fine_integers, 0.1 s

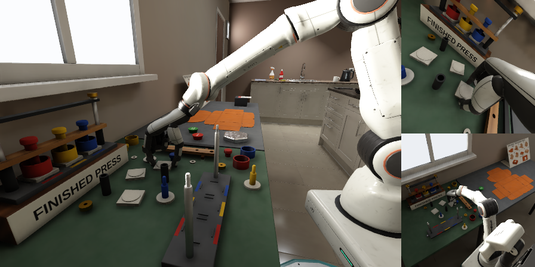R 665 -154 21, 2 3 -100, 100 -5 2, 33, tips 22 29 176, 21 103 178, 9 62 95, -14 58 85, -31 58 77. Base. Camera 509 453 337, 4 -94 -33, -100 -4 0
66549,-15365,2131,-22624,-21625,-533,3271,2159,2873,17635,2139,10344,17759,871,6204,9541,-1381,5779,8503,-3059,5799,7651,0,0,0

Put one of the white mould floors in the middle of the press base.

66650,-15374,2237,-22639,-21645,-560,1746,2172,3420,17568,2179,9913,17700,872,6229,9413,-1484,5970,8344,-3006,5801,7597,0,4,0
